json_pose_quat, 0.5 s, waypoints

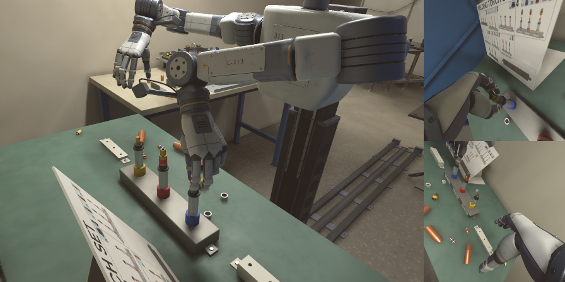R 465 -302 231, 0 0 -100, 86 50 0, 96, tips 15 -12 123, 21 106 124, 4 106 125, -13 107 122, -28 104 102. L 575 125 150, 0 -1 -100, -31 -95 1, 20, tips 15 -29 125, 24 -64 126, 6 -64 125, -9 -40 65, -21 -39 59. Base. Camera 879 488 502, -60 -64 -48, -75 66 7
{"right": {"position": [0.465, -0.302, 0.231], "rotation": [0.001, -0.498, -0.867, 0.001], "gripper": 0.096, "thumb": [0.015, -0.012, 0.123], "index": [0.021, 0.106, 0.124], "middle": [0.004, 0.106, 0.125], "ring": [-0.013, 0.107, 0.122], "little": [-0.028, 0.104, 0.102]}, "left": {"position": [0.575, 0.125, 0.150], "rotation": [0.004, 0.988, -0.156, 0.001], "gripper": 0.020, "thumb": [0.015, -0.029, 0.125], "index": [0.024, -0.064, 0.126], "middle": [0.006, -0.064, 0.125], "ring": [-0.009, -0.040, 0.065], "little": [-0.021, -0.039, 0.059]}, "base": [0.000, 0.000, 0.000]}

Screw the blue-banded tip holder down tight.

{"right": {"position": [0.465, -0.301, 0.230], "rotation": [0.000, -0.504, -0.864, 0.000]}, "left": {"position": [0.575, 0.125, 0.151], "rotation": [0.001, 0.999, 0.054, -0.002], "thumb": [0.015, -0.029, 0.124], "ring": [-0.009, -0.039, 0.065]}}
